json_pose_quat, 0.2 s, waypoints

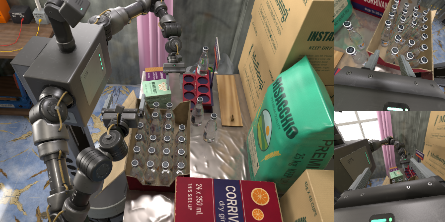R 328 -158 552, -11 99 -7, 99 12 11, 110. L 445 195 276, 19 -74 -65, -97 -25 1, 54. Base. Camera 585 -768 1279, -11 62 -78, 98 20 1
{"right": {"position": [0.328, -0.158, 0.552], "rotation": [0.483, -0.458, -0.570, -0.482], "gripper": 0.110}, "left": {"position": [0.445, 0.195, 0.276], "rotation": [0.259, 0.719, -0.555, 0.330], "gripper": 0.054}, "base": [0.000, 0.000, 0.000]}

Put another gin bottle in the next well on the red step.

{"right": {"position": [0.328, -0.159, 0.552]}, "left": {"position": [0.436, 0.160, 0.255], "rotation": [0.281, 0.673, -0.608, 0.313]}}
